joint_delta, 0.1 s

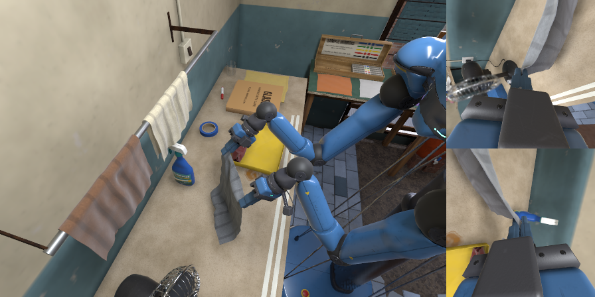R joints -9 21 117 17 -96 -98, 608 -67 1134, 58 39 -71, 67 28 69, 6. L joints -28 8 136 -35 -108 -53, 494 131 1125, 65 27 -71, -60 -40 -70, 2. Torso joints 742. Base. Camera 456 525 1845, 18 -64 -75, -97 -25 -1

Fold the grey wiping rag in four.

R513457539507492485494 L459468512482493533498 B500500500
